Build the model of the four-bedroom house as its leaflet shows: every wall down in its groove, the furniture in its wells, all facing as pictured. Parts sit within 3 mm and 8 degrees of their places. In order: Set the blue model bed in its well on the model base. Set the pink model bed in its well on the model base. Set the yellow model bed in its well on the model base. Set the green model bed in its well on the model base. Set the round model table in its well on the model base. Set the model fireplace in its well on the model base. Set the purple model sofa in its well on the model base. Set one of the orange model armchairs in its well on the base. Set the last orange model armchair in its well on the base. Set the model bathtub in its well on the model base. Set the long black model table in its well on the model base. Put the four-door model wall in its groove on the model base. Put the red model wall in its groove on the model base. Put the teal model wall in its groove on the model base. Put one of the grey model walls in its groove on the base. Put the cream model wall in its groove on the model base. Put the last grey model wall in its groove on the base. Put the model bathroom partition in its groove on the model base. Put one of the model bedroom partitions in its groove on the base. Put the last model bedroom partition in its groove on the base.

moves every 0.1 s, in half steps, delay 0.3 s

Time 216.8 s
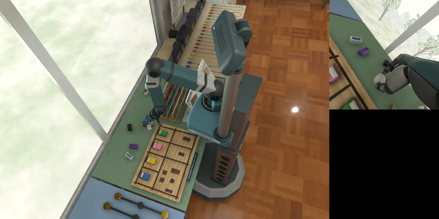C555 R433828441500600502400500506014t515527624i516565625m506545563e466688444

R542510366498462498500
R546512368498462500500
R550514370498462500500
R552516372498464500500
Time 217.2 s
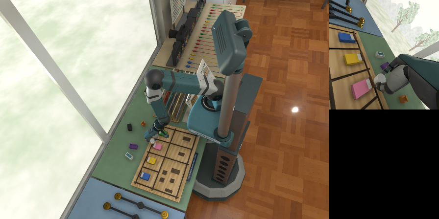C555 R440829413500600502402500480014t515527624i516565625m506545563e467688424

R558518372498462500500
R562518374498462500500
R566520378498464498500
R566522384498466498500
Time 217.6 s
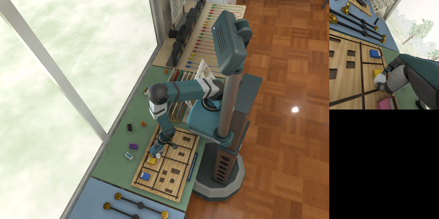C555 R450832388499600502411500454014t515527624i516565625m506545563e471691404

R560522400498470500500
R552520418498476500500
R536522444498484500500
R520526470500492498500
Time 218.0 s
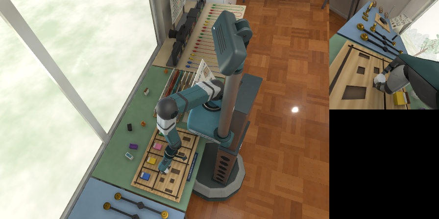C555 R463836364499600502426500433014t515527624i516565625m506545563e480695386

R508518486
R504506494
hold
Rt503518495
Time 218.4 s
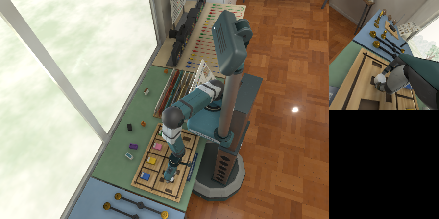C555 R469841354499600502433501426014t515527624i516565625m506545563e485700377

hold
hold
hold
hold
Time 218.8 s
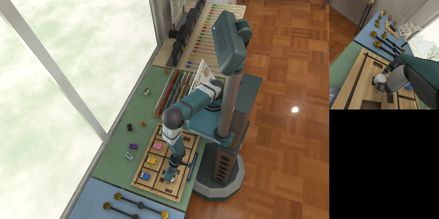C555 R469841354500600501433501426014t516527624i516565625m506545563e485700376

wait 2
R498502498506500496500
R496506498512500490500
R496508498512500488500
R496506498510500490500
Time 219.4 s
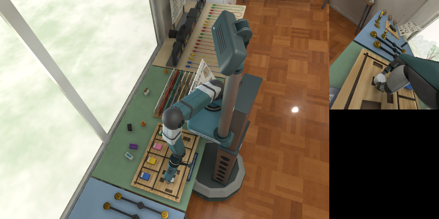C555 R469842354500600502433501426014t516527624i516565625m506545563e485700376

R498504500506500494500
R500506500
R502506500
R500506500
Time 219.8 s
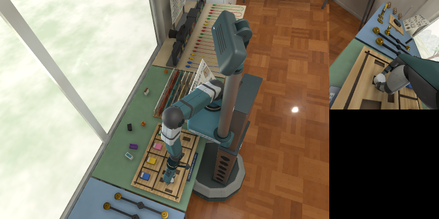C555 R468843353507599510434512426014t516527624i516565625m506545563e486699377

hold
R498500498
R498500498
R498500498498500502500
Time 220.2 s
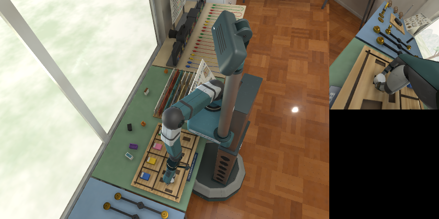C555 R468844353508599510434513426014t516527624i516565625m506545563e485700377

R500502500494500506500
R502506502490500508500
R504508504490500510500
R504506504490500508500
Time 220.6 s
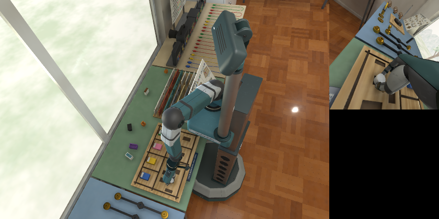C555 R468844353507599509433511426014t516526624i516565625m506545563e485701377

R502504502494500506500
R502504502496500504500
R502504502
hold
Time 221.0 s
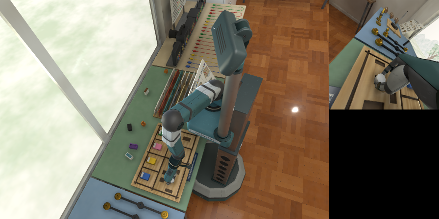C555 R469845353501600502433502426014t516526624i516565625m506545563e484704376

hold
Rt501509498i501492498
R500498500t500499500i500499500
Rt500498500i500502500
Rt500496500i500504500
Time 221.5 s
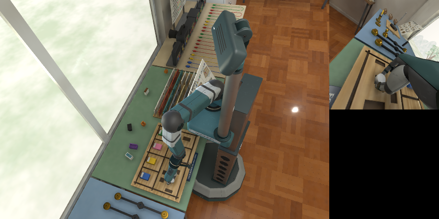C555 R469846353499600501433500426014t516526624i516565625m506545563e484705375

Rt500496500i500504500
hold
Rt500499500i500503500m500499505
R500492502m500500506
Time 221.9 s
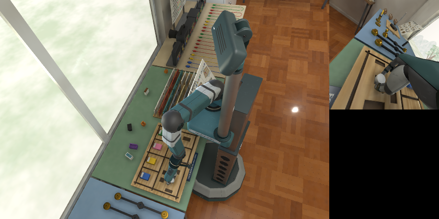C555 R469846353499600501433500426019t516523624i515568625m506545563e484705375

R498470504m500500506
R492452514500504500500m500500506
R472450542500512502500m500499505
R450460570502520502500
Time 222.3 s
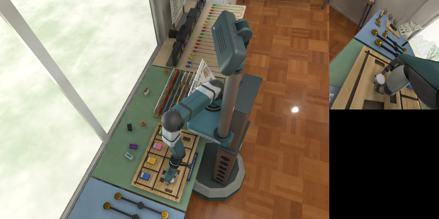C555 R469844354499600501433501426022t516521624i515572625m506544568e484704376

R432472594502526502500t499500500m500500502
R424478608504530502500
R424480618504532504500
R426482622504532504500
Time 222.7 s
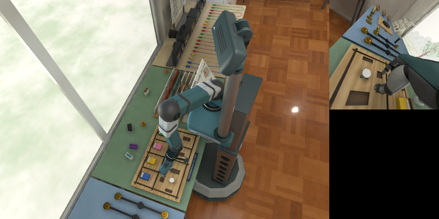C555 R462835364499600502426500433022t516521624i515572625m506543573e482695383

R430486624504532502500
R434486628504532502500
R438488630506530504500
R442490632506530502500
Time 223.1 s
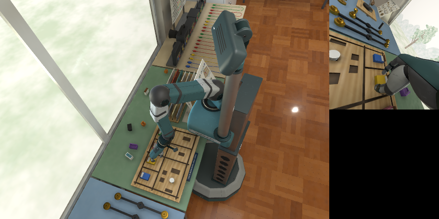C555 R446831388498600504412500452022t515521624i515572625m506544574e473690401

R444492634504530502500
R448496636504530502500
R454498638506530502500
R460500640506528502500
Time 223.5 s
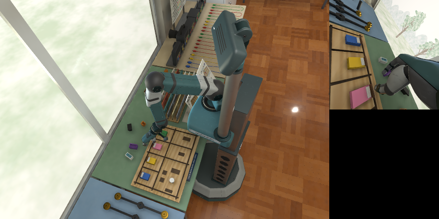C555 R434829414498600508404500473022t515521624i515572625m506544574e467688420

R462502640506526500500
R466504640506526500500
R472506642506526500500
R476508644506524500500
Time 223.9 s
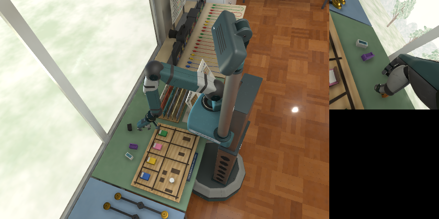C555 R425828442499599511400499494022t515521624i515572625m506544574e466688439

R482510644506524500500
R486512642506522500500
R490514642506522500500
R492514644506520500500
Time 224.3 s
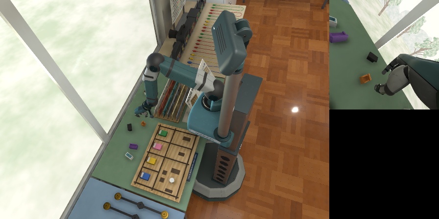C555 R419830471502599514401500512022t515521624i515572625m506544574e467691456

R500516642504520500500
R506518640504520500500
R510518640506518498500
R512518632506516498500
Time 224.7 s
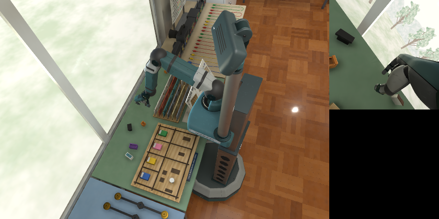C555 R417833500504599516404500527022t515521624i515572625m506544574e470697471

R512516618504514498500
R512514596504512500500
R510510570504508500500
R506506544
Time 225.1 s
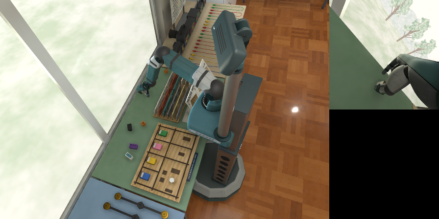C555 R419837528508598518408500540022t515521624i515572625m506544574e475705484

R502502522502502500500
hold
hold
hold
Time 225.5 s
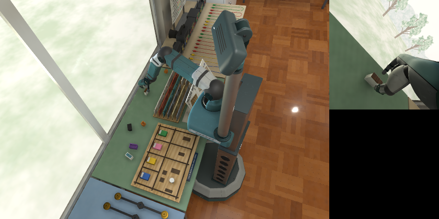C555 R421838541509598519410500544022t515521624i515572625m506544574e478711490

hold
R500522500t500505500i500495500
R500542500
R498548500i500495500
R498538500
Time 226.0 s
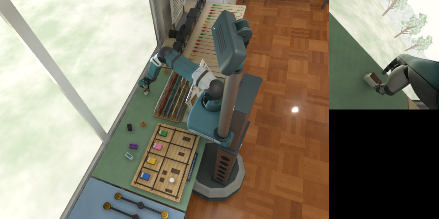C555 R421839542509598519410500544022t515521624i515572625m506544574e478712491

R500520500t501509498i501490498m500500498
Rt500502499i500497499m499500500
R500500500t501508498i501491498m500500498
Rt499497501i499505501m500500501
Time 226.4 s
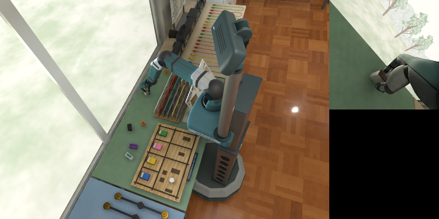C555 R420848542509598519410500544014t515526624i516567625m507544574e477720492

Rt499500501i499500501m500500501
Rt499498501i499502501
Rt500502500i500497500m500500498
Rt500503499i500496499m500500497
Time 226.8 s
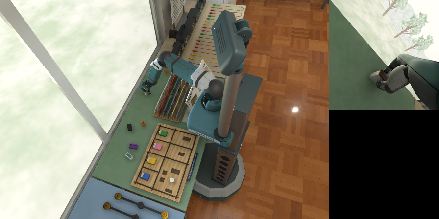C555 R420848542509598519410500544008t515530623i516562625m506544573e477720492

Rt500504500i500496500m500500501
Ri500496501
Rt500501500i500499500m500500502
Rt501503499i501496498m500500498
Rt501509497i502491496m500500497
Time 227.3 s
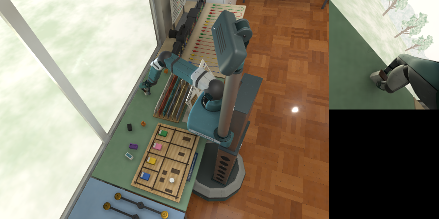C555 R420848542509598519410500544006t515531624i515561625m506543572e477720492

R500496498t502516495i503485494m500500497
R502476494498500500500m500500497
R504454482494504500500t501517495i502484494m500500497
R512446452482514502500m500500497
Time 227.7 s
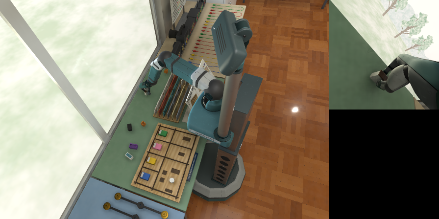C555 R420848542509598519410500544005t515532624i516559625m506544572e477720492

R518450418470526502500m500500497
R524452396464532500500t502516495m500500497
R526452386462534498500
R526454380462536496500m500500497
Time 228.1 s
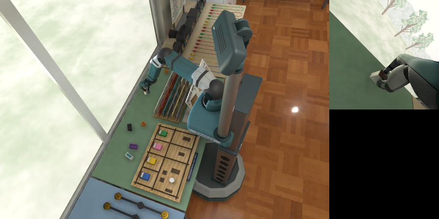C555 R422840537509599513413502548003t515533624i516559625m506544569e477711490

R526458380462538494500
R526462378464536490500
R526464374468534488500m500501498
R526466372470534486500
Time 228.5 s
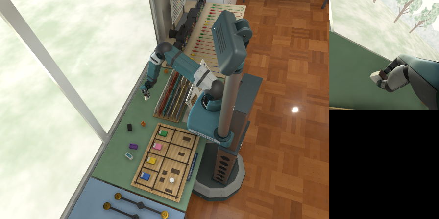C555 R427830512509598485427517566003t515533624i516559625m507544566e477695481

R526470370472534484500
R526474368476532482500
R526476368480528480500
R526482368484526478500
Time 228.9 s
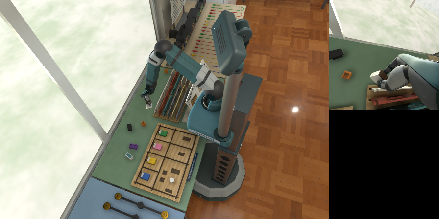C555 R433822486508591460447538576004t515533624i516559625m507545563e478683469

R526490366486526476500
R526496364492522474500
R526498364496520474500
R526500364500518474500
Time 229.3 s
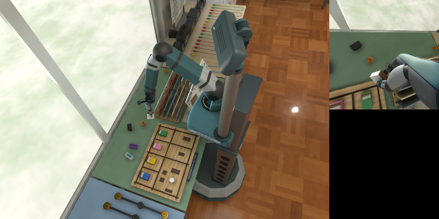C555 R438817458509583445471555578004t515533624i516559625m507545563e477676455

R526504366504516474500
R526512368510512474500
R526520370514512476500
R526524370518512478500
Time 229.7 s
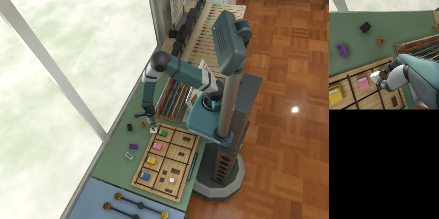C555 R444816428515579440494561579004t515533624i516559625m507545563e475675437

R526524372522510482500
R524528372524510484500
R524530372528512486500
R524534372532514490500
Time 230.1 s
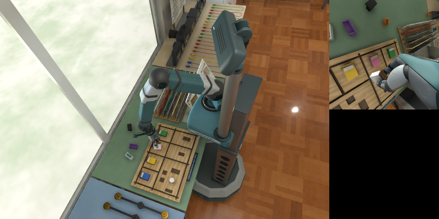C555 R450820400523581446512552584004t515533624i516559625m507545563e474681414

R524538374534514494500
R524542374536514498500
R524540378534514502500
R522536390532512504500
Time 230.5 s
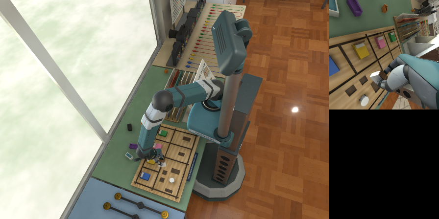C555 R456826372527588462524532592004t515533624i516559625m507545563e477693391

R518534410526510506500
R510534444516508504500
R502530474508504502500
R498518494
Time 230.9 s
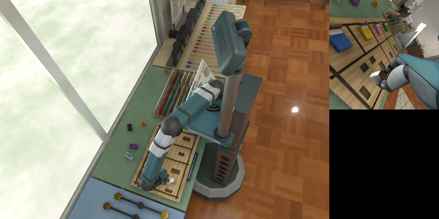C555 R462834346524596484533507594004t515533624i516559625m507545563e484716372

R498508500
hold
hold
hold
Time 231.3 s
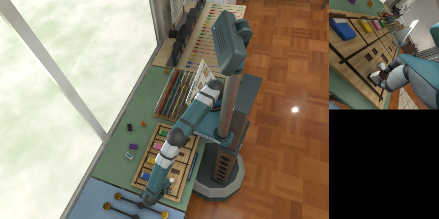C555 R463840339522597492536499593004t515533624i516559625m507545563e487731368

R500500502496502504500
R502504502492504510500
R504504504490504512500
R504504504488504512500
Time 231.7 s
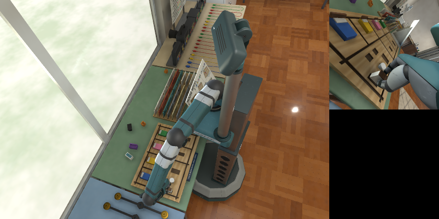C555 R463841339521597492536500593004t515533624i516559625m507545563e487731368

R502502502490504510500
R502502502494504508500
R502504502
R502506500
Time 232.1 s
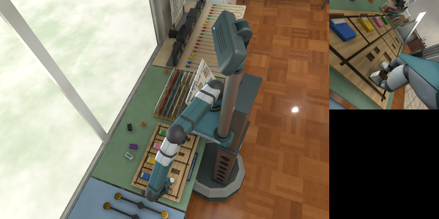C555 R463842339513598484538510592004t515533624i516559625m507545563e487723368

hold
R500504500t503516494
R502502500
R504500502
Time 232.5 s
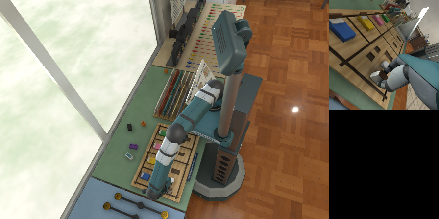C555 R463843339510598482539513591004t515533624i516559625m507545563e487721368

R506500502500498500500
R504502500502498498500
R502504498506500496500
R498506498510500492500
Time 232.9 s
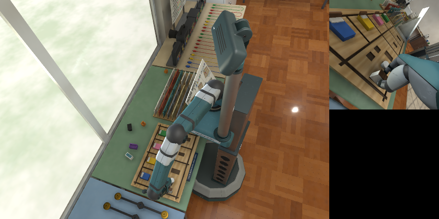C555 R464843339510598482539513591004t516534623i516559625m507545563e488722368

R496508496512500492500
R494510496510500492500
R496506498506500494500
R496504500504500496500
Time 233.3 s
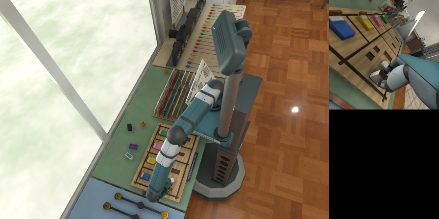C555 R464844339514598487539507592004t516534623i516559625m507545563e488725368

hold
R498502500
hold
hold
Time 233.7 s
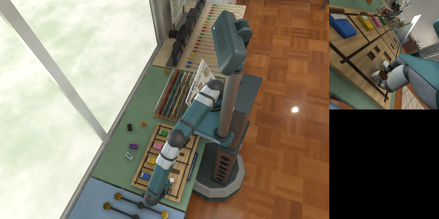C555 R463845339518598492539501592004t516534623i516559625m507545563e487733368

Rt501508498i501492498
R500498500t501500500i500499500
Rt500498500i500502500
Rt500497500i500503500
hold
